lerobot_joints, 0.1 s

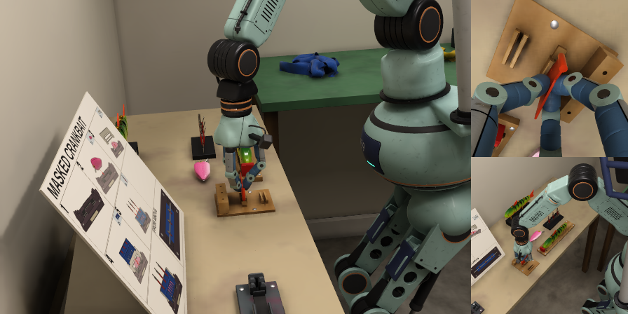R joints -35 34 100 -7 40 39, 406 295 883, 0 0 -100, 100 1 0, 0, tips 0 -7 145, 5 4 145, -4 4 146. Torso joints 274. Base. Camera 478 1419 1398, -5 -93 -38, -100 8 -6
{"j1.pos": -34.7, "j2.pos": 34.4, "j3.pos": 99.6, "j4.pos": -7.0, "j5.pos": 39.6, "j6.pos": 39.4, "grip.pos": 0, "thumb_x.pos": 0.0, "thumb_y.pos": -7.1, "thumb_z.pos": 145.5, "index_x.pos": 5.4, "index_y.pos": 4.4, "index_z.pos": 145.3, "middle_x.pos": -4.2, "middle_y.pos": 4.3, "middle_z.pos": 145.7, "t1.pos": 273.8, "forward.pos": 0.0, "left.pos": 0.0, "turn_left.pos": 0.0}

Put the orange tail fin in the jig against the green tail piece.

{"j1.pos": -33.6, "j2.pos": 31.3, "j3.pos": 100.5, "j4.pos": -6.5, "j5.pos": 41.6, "j6.pos": 37.7, "grip.pos": 32, "thumb_x.pos": 0.0, "thumb_y.pos": 23.6, "thumb_z.pos": 121.8, "index_x.pos": -29.5, "index_y.pos": -17.2, "index_z.pos": 107.2, "middle_x.pos": 29.6, "middle_y.pos": -16.7, "middle_z.pos": 107.8, "t1.pos": 273.8, "forward.pos": 0.1, "left.pos": 0.0, "turn_left.pos": 0.0}
